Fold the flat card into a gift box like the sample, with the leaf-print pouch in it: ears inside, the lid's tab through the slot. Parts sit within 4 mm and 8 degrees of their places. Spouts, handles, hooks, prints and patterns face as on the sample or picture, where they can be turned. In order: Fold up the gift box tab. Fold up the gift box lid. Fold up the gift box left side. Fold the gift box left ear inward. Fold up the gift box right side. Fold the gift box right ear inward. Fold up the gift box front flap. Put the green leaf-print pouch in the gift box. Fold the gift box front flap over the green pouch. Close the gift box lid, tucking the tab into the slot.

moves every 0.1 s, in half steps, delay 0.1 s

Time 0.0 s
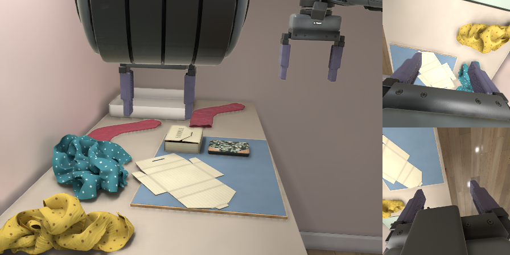C519 R565541441500600500600500492094e604502361 L488551398500600500400500508094e496502308

hold
B502500503
B508499511
B517498522
B525497532
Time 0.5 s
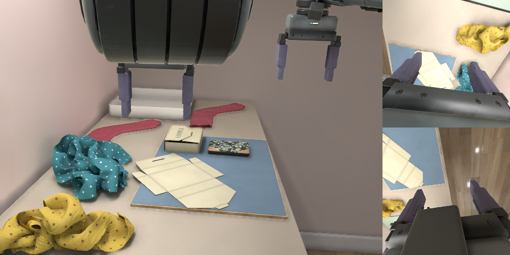C519 R563542443500600500600500494094e604502363 L487551398500600500400500506094e496502308

B533497542
B539497551
B545496559
B550496566
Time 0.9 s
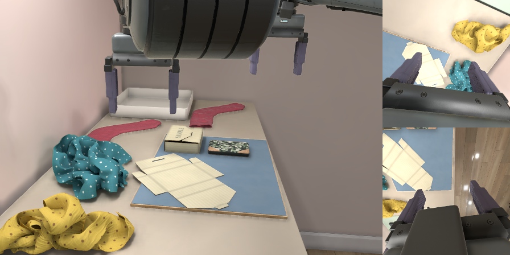C519 R549541459500600500600500508094e601502382 L480551404500600500400500492094e501502315

B554496571
B557496574
B558496576
B559497577
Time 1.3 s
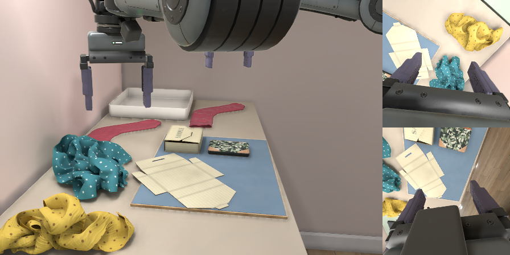C519 R523541479500600500595500530094e590502415 L467551410500600500405500470094e508502327

B558497576
B556497573
B553496569
B549496565
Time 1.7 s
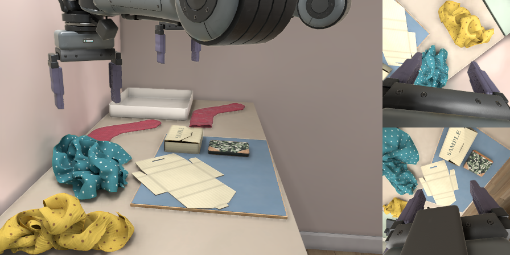C519 R490541493500600500586500551094e571502446 L452551413500600500414500449094e511502342

B544497558
B538497550
B530497540
B523498530
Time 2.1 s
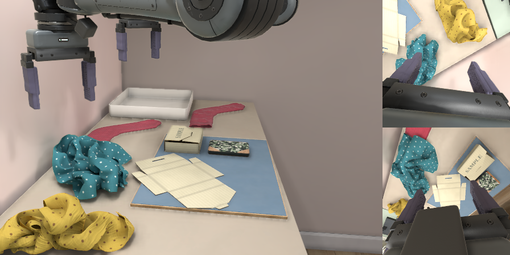C519 R465541498500600500576500565094e551502467 L441550413500600500424500435094e511502354

B515498520
B507499510
hold
hold
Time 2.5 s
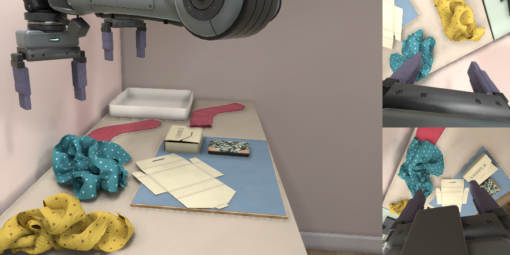C519 R457541499500600500573500569094e543502474 L438551412500600500428500431094e511502358

hold
hold
hold
R530520464500490500460 L523516509500522500500
R561538429500478500460 L546530518500544500500
